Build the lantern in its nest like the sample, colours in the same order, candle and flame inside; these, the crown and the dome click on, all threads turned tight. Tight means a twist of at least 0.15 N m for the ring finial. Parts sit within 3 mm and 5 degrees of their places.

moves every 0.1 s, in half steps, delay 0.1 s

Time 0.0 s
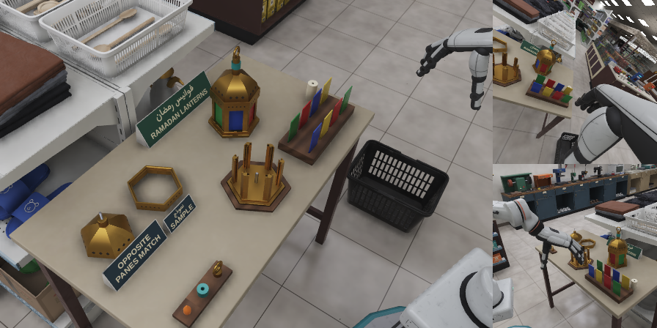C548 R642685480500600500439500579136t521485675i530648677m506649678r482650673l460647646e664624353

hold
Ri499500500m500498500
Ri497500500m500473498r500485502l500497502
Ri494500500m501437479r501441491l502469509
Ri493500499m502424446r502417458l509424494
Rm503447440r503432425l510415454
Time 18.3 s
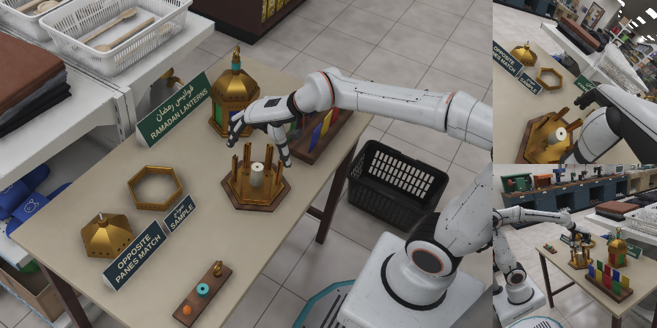C548 R523730460500600501411499546136t521484675i534648677m509649678r486558594l470555584e633642385

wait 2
R496492484t500504501i500492501m500496500
R485484463500502500500t500510501i500487501m500490500
R473486435t500514501i500486500m500488500
R464496411500502500500t500513500i500488500m500488500
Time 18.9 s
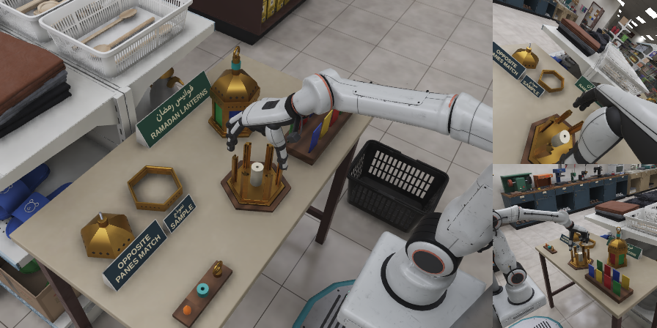C548 R521728454500600501412499547126t521492677i534637678m509642678r486558594l470555584e635643384

R462504401498502501500t500512500i500488500m500488500
R458508398498502501500t500513500i500487500m500488500
R458510396498502501500t500513500i500488500m500488500
R458514398498504501500t500512500i500488500m500488500
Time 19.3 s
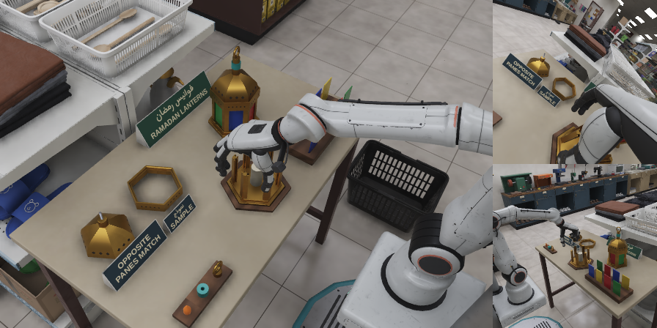C548 R512729433500600501413499548093t521509677i534620678m509626678r486558594l470555584e639643385

R458516398t500510500i500488500m500488500
R458516398496502502500t500510500i500488500m500488500
R458518398496502502500t500510500i500488500m500488500
R458520398498502501500t500509500i500488500m500488500
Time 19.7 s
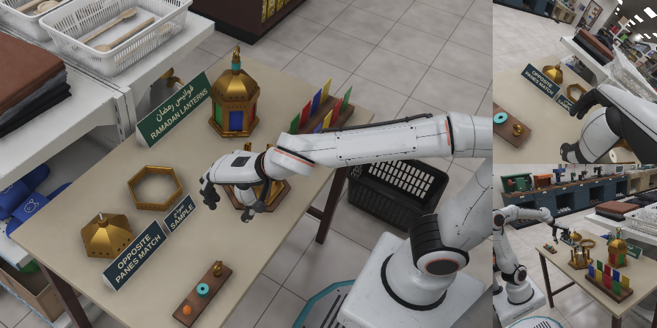C548 R502734407500600501414499551060t521524677i534603678m509608678r486558594l470555584e633642390

R459522400498502501500t500509500i500488500m500488500
R459522400496502502500t500510500i500495500m500488500
R460522402496502500500t500510500i500495500m500489500
R459526400497502499500t500510500i500497500m500495500
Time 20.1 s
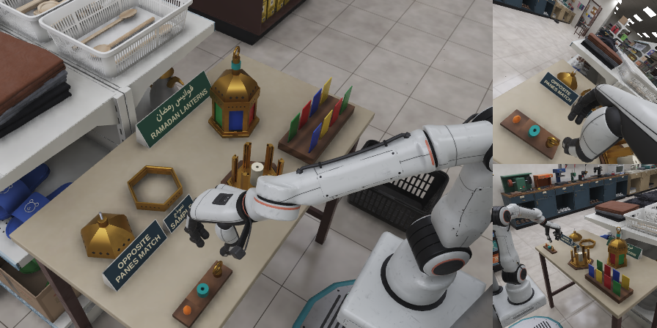C548 R493738385500600501415500553035t521536677i534592678m509593678r486558594l470555584e621642389

R460530402498502501500t500501499m500499499
R461532406t501509498i499494499m500494498r500500498l500500498
R467532420496502502500t500499500i500499500m500499500r500499500l500500501
R476532436t501508499i499497499m500497499r500500499l500500499
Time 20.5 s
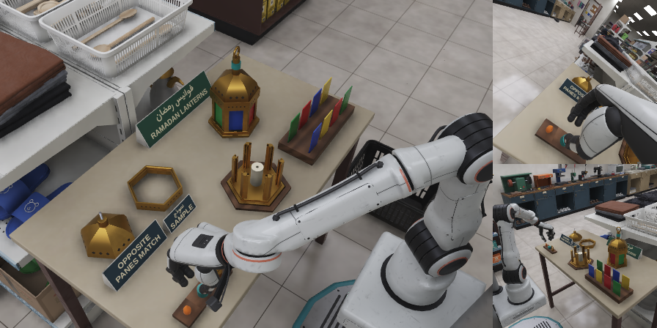C548 R485746365501600501416500555022t522544676i533587678m509587677r486557593l470555583e607645383

R487526462498502501500t499498501i500503500m500502501r500500501l500500501
R497518486t500502500i500499500m500499500
R500508500t499498501i501502501m500502501
hold
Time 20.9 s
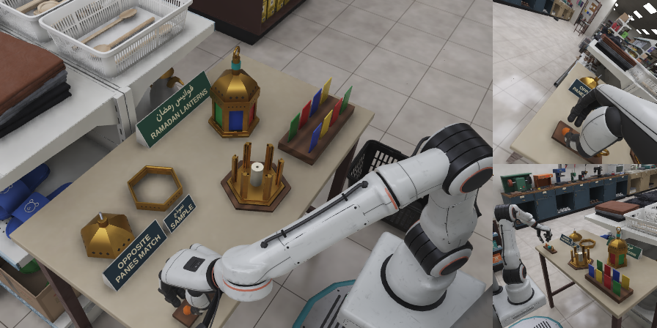C548 R483750360501600500417500555022t522544676i533588678m509588677r486557593l469555584e602646380

Ri500502500
hold
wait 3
R502498504
hold
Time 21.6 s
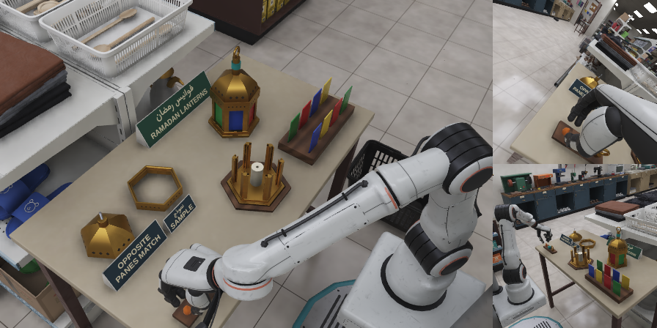C548 R483750360500600500417500555025t521543677i534590678m509590678r486557593l469555584e602646380

hold
hold
R501510502
R500524504
R500536504
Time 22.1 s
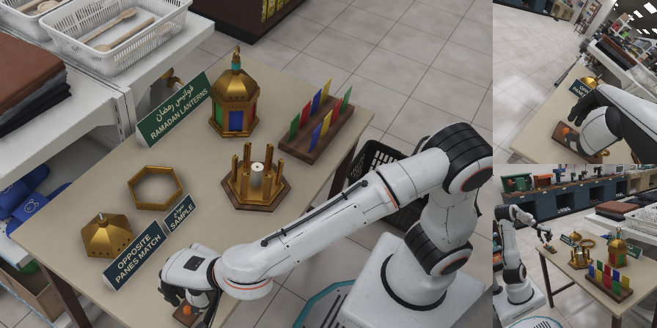C548 R482751360500600500417500555025t521543677i534590678m509590678r486557593l469555584e602646380

R501536502t500503500i500498500m500497500
R503526501t500505500i500496500m500495500
R503514501499500503500t500505500i500496500m500495500
R503504501t500505500i500496500m500495500
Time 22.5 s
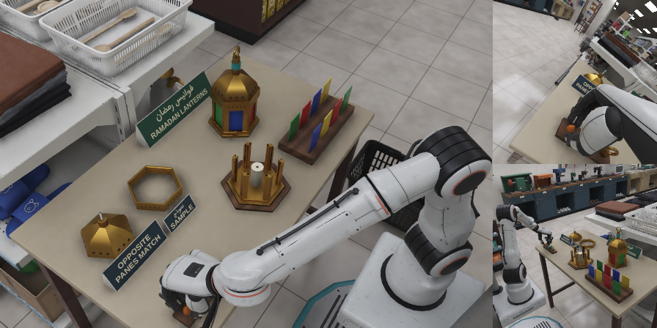C548 R482759361500600500417500555018t521547677i534587678m509586678r486557593l469555584e599647379

Rt500504500i500496500m500495500
Rt500504500i500495500m500495500
Rt500499500i500495500m500499500
Rt500499500i500495500
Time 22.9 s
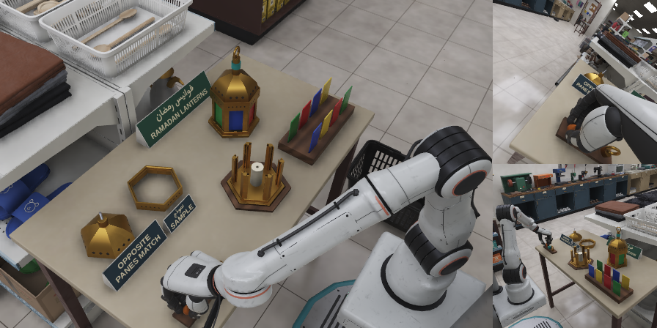C548 R482759361499600500417500555010t521550677i534582678m509581678r486557593l469555584e599647380

Rt500505499i500499500m500497499
Rt501512497i499498499m500495498r500500497l501501497
Rr500500496l501501496
R501496502t501512496i499496498m500495497r500500496
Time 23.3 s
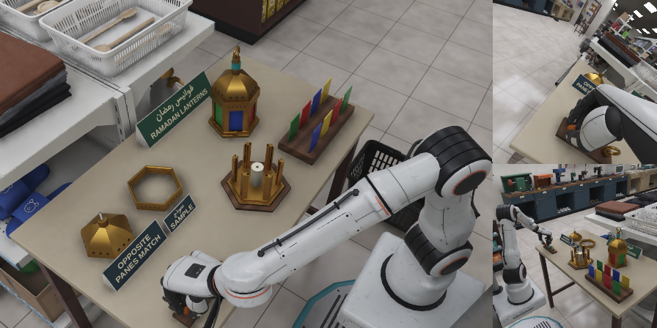C548 R482759361499600500417500555009t521551677i534581678m509581678r486557593l470556584e599647380

R501480502r500500496l501501496
R503460507i499495498m499494498r500500496
R512438523500498500500r500501496l501501497
R520426544r500501496l500501497
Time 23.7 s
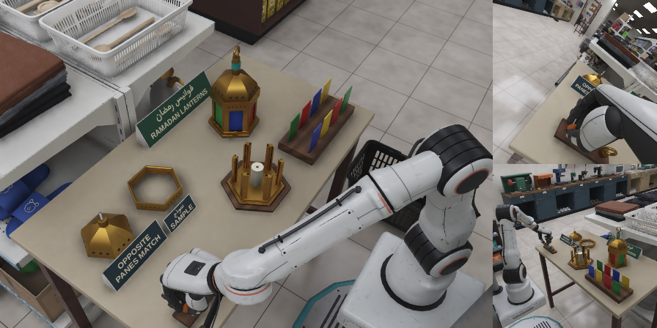C548 R482755361500600500417500555008t522552676i534581678m509581678r486557587l470557578e601647380

R528428564500498500500m500494497r500501496l500501497
R534436577500498500500t501512497i499494498r499501496l500501497
R537446584500496500500t501513496m500493497r499501497l500501497
R538452588t501515496i499493498r499502498
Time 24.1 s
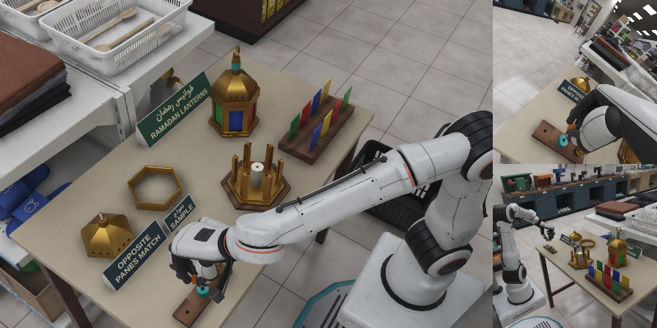C548 R488741374499600499416500554007t522552676i534581678m509580678r486558582l470558574e614643386

R539460590501498497500r500502498
R539464590l500500499
R541468594502498499500i498493497m500492496r500502499
R541470595
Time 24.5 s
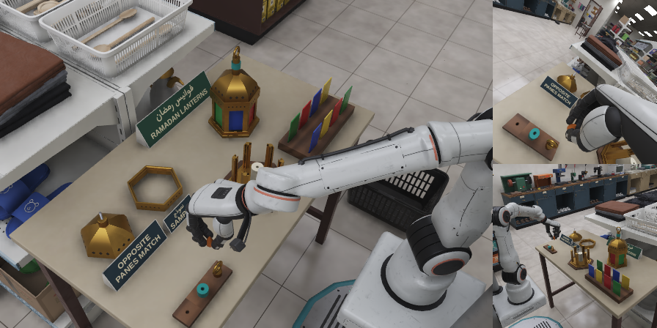C548 R496732393500600499414500552007t522553677i534581678m509581678r486560580l469559572e627642390

R541474594502498499500
R541476595
R542480597502498499500
R542484597
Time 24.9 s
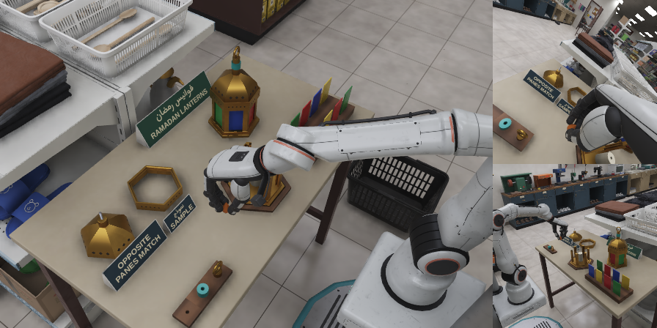C548 R504726413500600499413500550007t522552677i534581678m509580678r486561579l469559572e637643389

R541490595502498499500
R542492597502498499500
R543498599502498499500
R542506597502498499500
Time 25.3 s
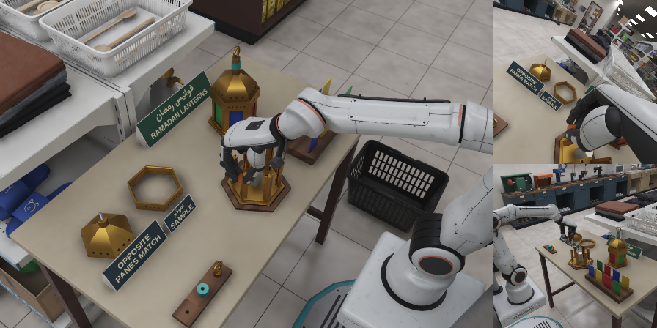C548 R513723434499600499412500548007t522552677i534581678m509580678r486561579l469559572e639643385

R541520594
R537532584502498499500
R527544560
R516550534
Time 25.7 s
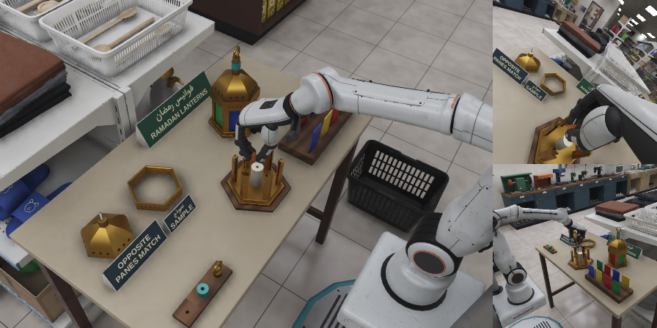C548 R521727454499600498412500547007t522552677i534581678m509580678r486561579l469559572e635643384

R508538514
R503524503
R502510499502498499500
hold
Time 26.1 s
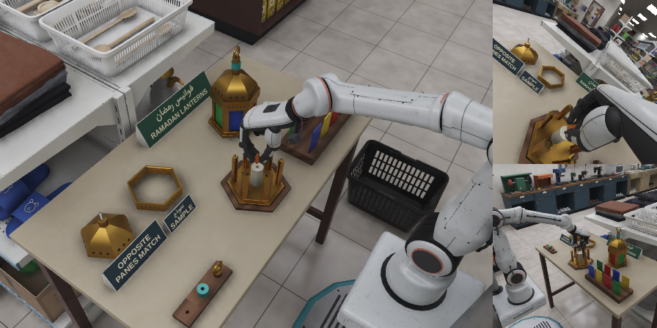C548 R523736459499600499411500546007t522552677i534581678m509580678r486561579l469559572e632642386

R502500499500500500500
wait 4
R499500498
hold
hold
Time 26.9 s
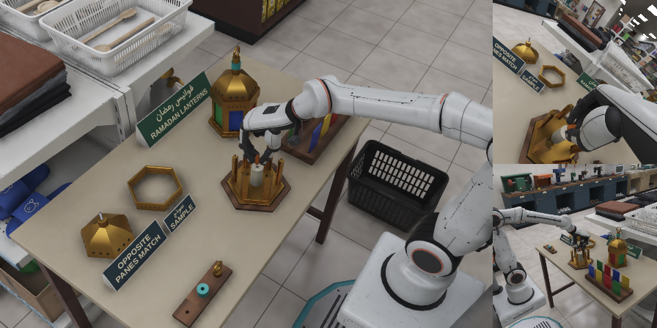C548 R523736459500600499411500546007t522552677i534581678m509580678r486561579l469559572e632642386

hold
R503500501
R504506500
R504510500
R504510500
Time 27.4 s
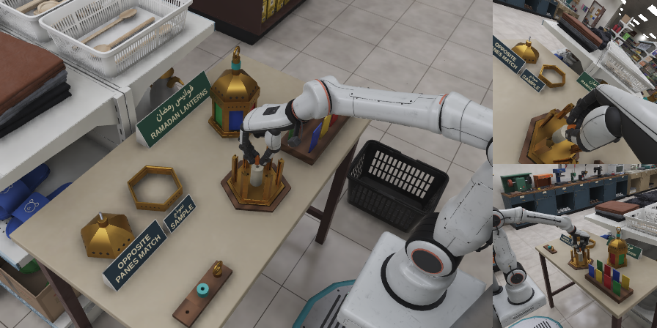C548 R523737459500600499411500546007t522552677i534581678m509580678r486561579l469559572e632642386

R503508501
R502508499
R500508500499502498500
R500506500
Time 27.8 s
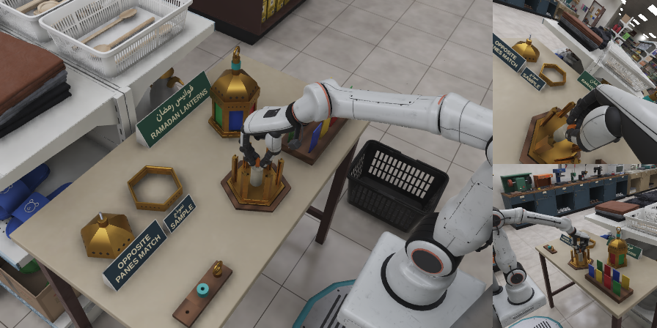C548 R524739459500600499411501546007t522552677i534581678m509580678r486561579l469559572e631642387

R500504500500500500500
R500500500500500500500t500514495i499494498
R502500499
hold
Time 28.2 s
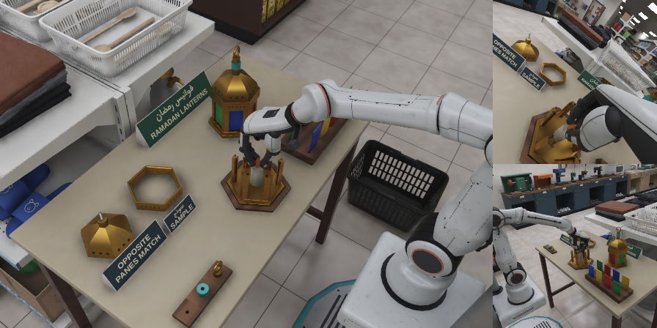C548 R524739459501600498412501547007t522552677i534581678m509580678r486561579l469559572e631642387

hold
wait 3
R502504499
R502508499
R502512499
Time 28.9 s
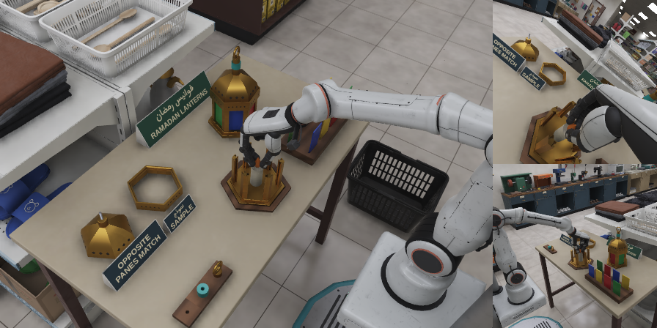C548 R524740459500600499412501547007t522552676i534580677m509580678r486561579l469559572e631642387

R502514499
R502514499
R502514499
hold
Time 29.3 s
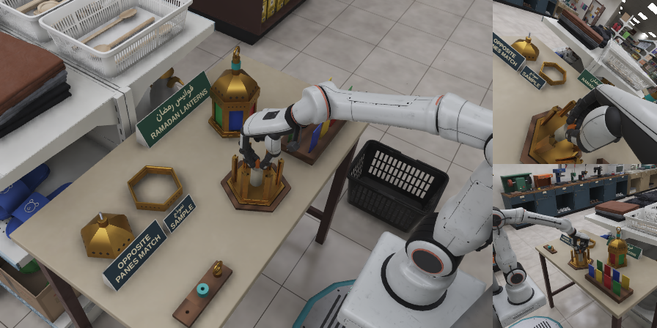C548 R524741459500600499412501547007t522552676i534580677m509580677r486561579l469559572e631642387

R502514499
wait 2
R502504499t500508498i499498499m500497499
R502496499t500500501i500499500m500499500
R502494499t500499500i500501500m500501500
Rt500498500i500501500
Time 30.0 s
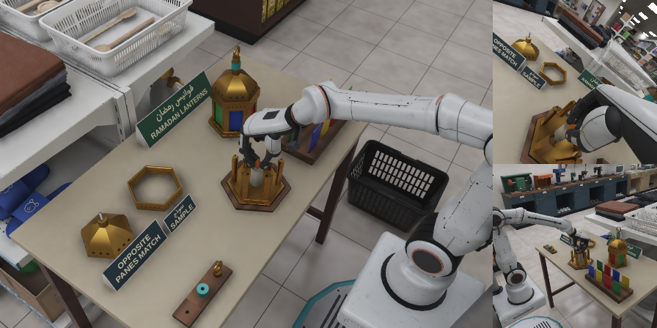C548 R524740459501600499412501547008t522551677i534581678m509581678r486561579l469559572e631642387

Rt500498499i500502499m500502499
Rt500497499i500502499m500502499
Rt500495500i500506500m500507500r500497504l501498505
Rr500498504l500498504
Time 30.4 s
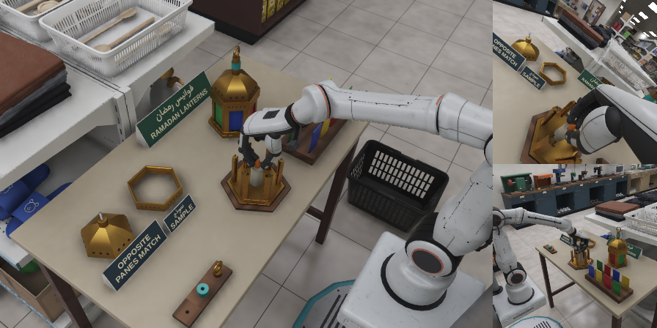C548 R524740459501600498412501547014t522548676i534584677m509584677r486561580l469559572e631642387

Rr500497509l501498508
R500490500m500501500r500499506l501499504
R501472502
R504448505r500500503l500500502
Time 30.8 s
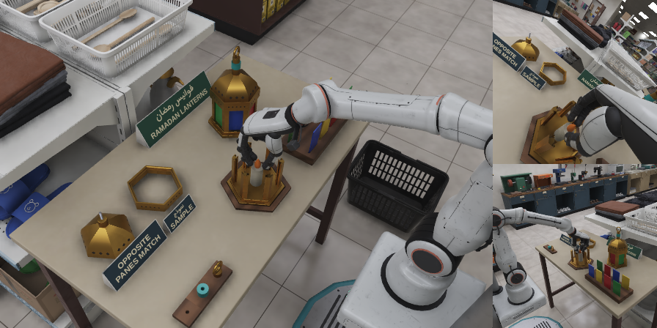C548 R524739459501600498412501547023t522545677i534589677m509589678r486558588l469556580e631642387

R508428510i499500501
R516424524500502500500t500504500i499497501m500496501r500499505l501499505
R530438548500504500500i500496500m500496500
R546460570500504500500t500501500i500499500m499500500
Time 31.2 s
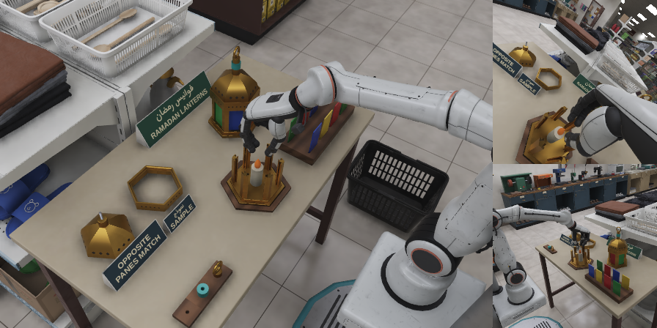C548 R525726461500600499412501547021t522545677i533588678m509588678r486558592l469556582e634642384

R554482584500504500500t500506499i500496499m499498499r500500499l500500499
R558502589500506500500t500502500i500499500m500499500r500500499l500500499
R559516592502506499500t500507498i499496499m500496499r500500498l500501498
R558524589502506499500t499498500i500500501m500499500r500500501l501500501
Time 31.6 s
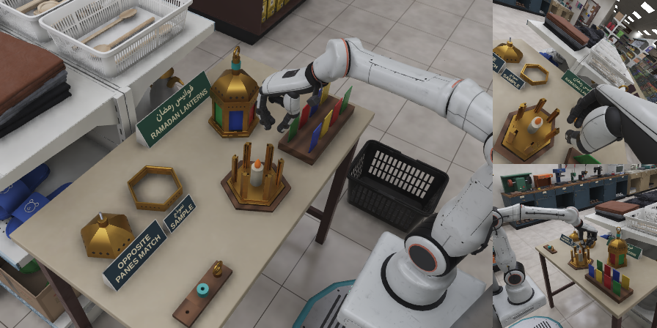C548 R536721478499600499414500550012t522551676i534584678m509585677r486557593l470555584e630642386

R555530588
R550534579502504499500i501501500
R542536565504504498500
R532532545504504498500
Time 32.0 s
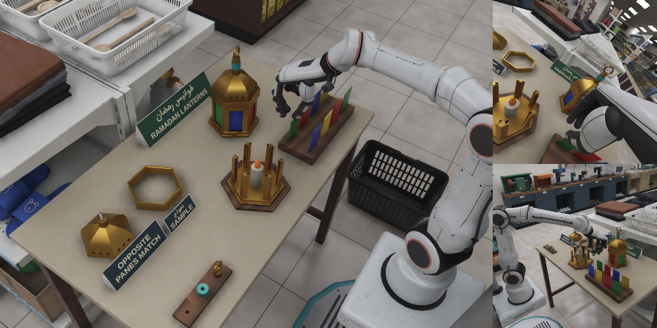C548 R549728499499600499415500553013t521549676i534584678m509584677r486557594l470555585e624642397

R515524522
R504514505
hold
hold
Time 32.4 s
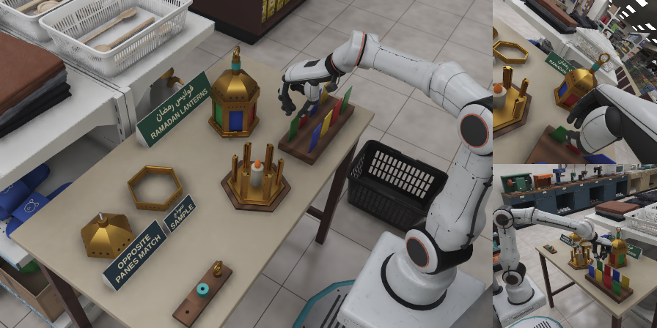C548 R552733504499600499416500554014t521549676i534584678m509584677r486557594l470555585e623643399

hold
hold
R502500499
hold
hold
